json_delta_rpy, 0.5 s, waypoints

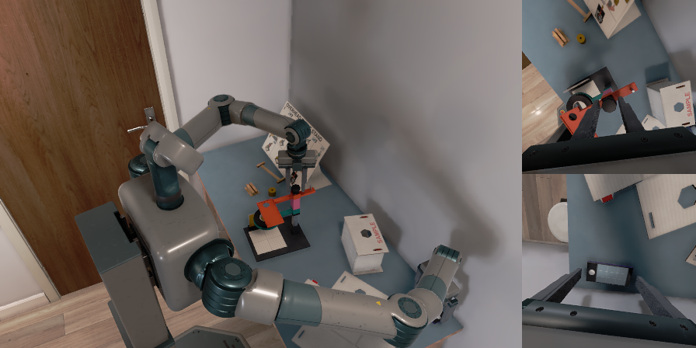R 746 -416 41, 10 -2 -99, 21 98 0, 128. L 565 126 259, 2 0 -100, 82 -57 2, 43. Base. Camera -147 -739 1317, 41 63 -66, 83 -56 -2

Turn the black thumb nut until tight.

{"right": {"position": {"x": 0.1, "y": -0.5, "z": -0.1}}, "left": {"position": {"x": 0.0, "y": -0.3, "z": 0.5}, "rotation": {"roll": -1.1, "pitch": 0.5, "yaw": 70.3}}}
